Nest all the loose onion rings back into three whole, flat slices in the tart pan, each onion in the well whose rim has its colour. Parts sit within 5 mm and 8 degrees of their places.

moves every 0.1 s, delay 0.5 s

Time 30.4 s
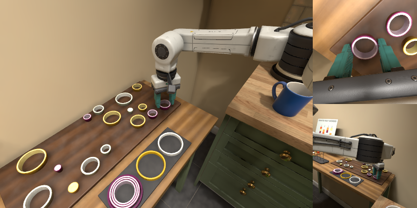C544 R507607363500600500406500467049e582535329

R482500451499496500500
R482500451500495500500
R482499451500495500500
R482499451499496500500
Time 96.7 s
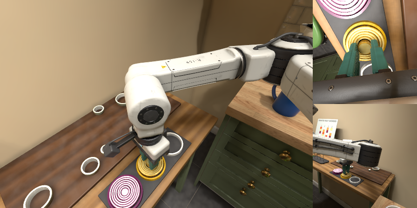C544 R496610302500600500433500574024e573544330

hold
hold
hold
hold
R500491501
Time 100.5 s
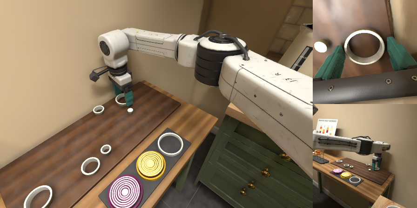C544 R465612372500600500434500575080e534544329

hold
hold
R501490499
R502481498
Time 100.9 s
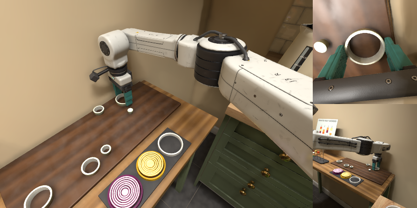C544 R465612372500600500434500575070e534544329

R511478488
R520481477
R529486469
R532493463
R534498461e546503501
R534499461
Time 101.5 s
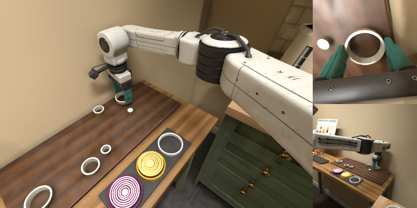C544 R465607371500600500434500575070e538540330

R534500462
R534500462
R533500461
R533500461
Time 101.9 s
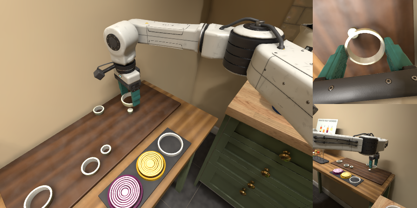C544 R478602358500600501434499575070e558539332

R534502461
R533505462
R528508467
R522511474e520509491
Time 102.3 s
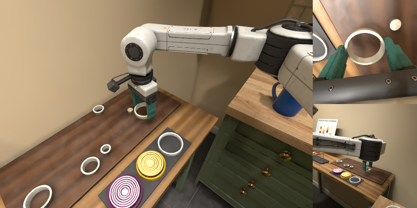C544 R492602342500600501434499575070e576538330

R514513483e512510494
R507512491e507510496
R503507497
R501502499
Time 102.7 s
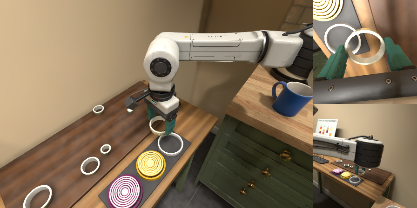C544 R506603326500600501434499575070e590539326

hold
hold
R500504500
R499509500
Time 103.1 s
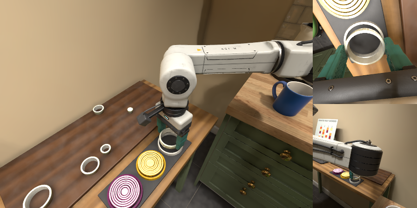C544 R512607321500600500434500575070e594542324

R499510500
R500508500500500500506
R500505500
R500502500
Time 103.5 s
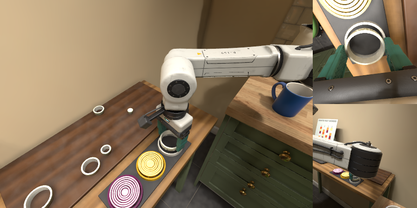C544 R512609320500600500434500575070e594544324

hold
hold
hold
hold
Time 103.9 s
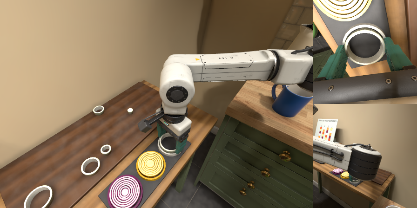C544 R511613321500600500434500575070e593546324

hold
R500489500
R496479498500500500494
R482477491
R467482484
R456488478
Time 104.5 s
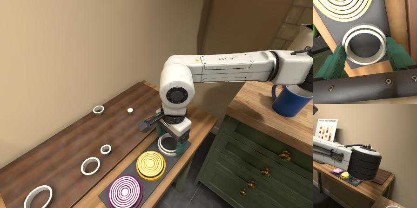C544 R511613320500600500434500575076e593546324

R451495476
R449499475
R449500474e441505507
R449499474e442505503
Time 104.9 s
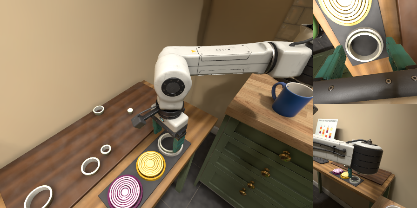C544 R504605317500600500434500575070e586541328

R449499475e440504498
R449499475
R449500474
R449500475
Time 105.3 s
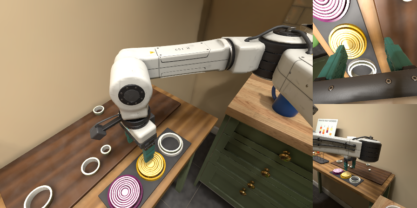C544 R483604306500600500434500575070e561541332

R450500475
R450500475
R450501475
R455502478
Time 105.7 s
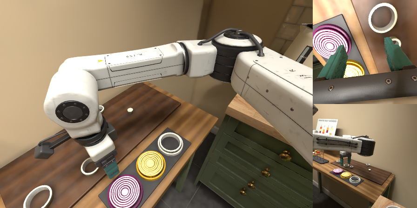C544 R461603295501600500434501575070e536542329

R463503482
R475505488
R484506493
R493504497
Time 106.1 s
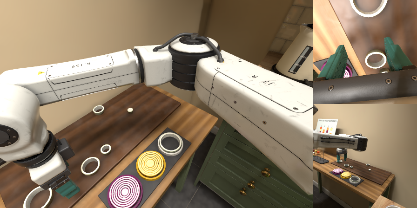C544 R440603284501600500434501575070e513542321

hold
hold
hold
R500505500
